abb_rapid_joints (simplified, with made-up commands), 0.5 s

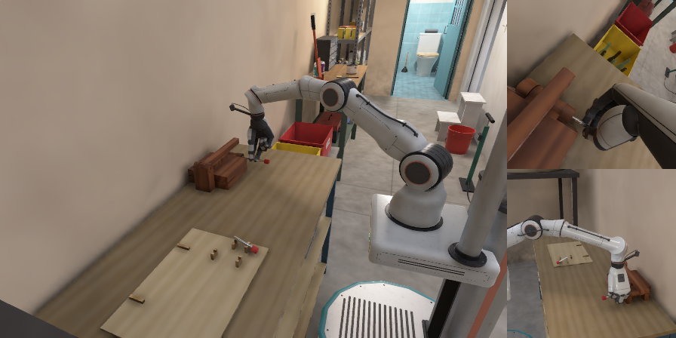R joints 27 57 50 -32 85 45, 724 -315 60, 3 50 -87, -7 -86 -50, 3, tips 22 54 176, 35 79 178, 10 79 178, -15 61 80, -31 59 72. Torso joints 460. Base. Camera 257 953 710, 30 -83 -47, -94 -33 -3
MoveAbsJ [26.7,56.7,49.6,-32.0,85.3,45.0], v10, fine, tool0;
g_MoveTo 3.2;
Set_thumb [22.0,54.2,176.0];
Set_index [34.9,78.5,177.9];
Set_middle [9.9,78.9,177.5];
Set_ring [-14.7,60.5,79.6];
Set_little [-31.1,59.2,72.2];
Set_torso [460.4];
Set_base [0.0,0.0,0.0];

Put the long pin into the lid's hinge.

MoveAbsJ [26.1,62.6,38.8,-34.3,91.6,42.5], v100, fine, tool0;
g_MoveTo 0.0;
Set_thumb [26.7,88.4,161.0];
Set_index [29.7,61.4,170.9];
Set_middle [7.8,62.2,169.3];
Set_ring [-15.1,61.0,79.4];
Set_little [-30.4,59.2,72.1];
Set_base [0.1,0.0,0.0];
